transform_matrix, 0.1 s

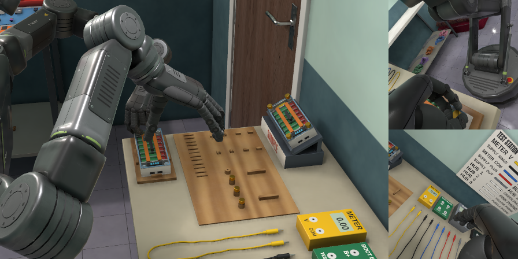R 435 -228 358, 0 0 -100, 100 0 0, 96, tips 15 -12 123, 21 106 124, 4 106 125, -13 107 122, -28 104 102. L 399 309 50, 0 -1 -100, 60 80 0, 4, tips 26 -39 122, 25 -62 125, 5 -54 123, -10 -42 56, -22 -42 51. Base. Camera 300 -1028 856, 16 84 -52, 98 -19 0
right matrix: -0.001 1.000 0.000 0.435 1.000 0.001 0.000 -0.228 0.000 0.000 -1.000 0.358; gripper: 0.096; thumb: 0.015 -0.012 0.123; index: 0.021 0.106 0.124; middle: 0.004 0.106 0.125; ring: -0.013 0.107 0.122; little: -0.028 0.104 0.102
left matrix: -0.801 0.598 0.002 0.399 0.598 0.801 -0.006 0.309 -0.005 -0.004 -1.000 0.050; gripper: 0.004; thumb: 0.026 -0.039 0.122; index: 0.025 -0.062 0.125; middle: 0.005 -0.054 0.123; ring: -0.010 -0.042 0.056; little: -0.022 -0.042 0.051
base: 0.000 0.000 0.000

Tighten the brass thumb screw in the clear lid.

right matrix: -0.001 1.000 0.000 0.435 1.000 0.001 0.001 -0.228 0.001 0.000 -1.000 0.358
left matrix: -0.803 0.595 0.002 0.398 0.595 0.803 -0.002 0.310 -0.003 0.000 -1.000 0.051; gripper: 0.018; thumb: 0.019 -0.030 0.123; index: 0.024 -0.067 0.125; middle: 0.006 -0.065 0.124; ring: -0.010 -0.041 0.058; little: -0.021 -0.040 0.054
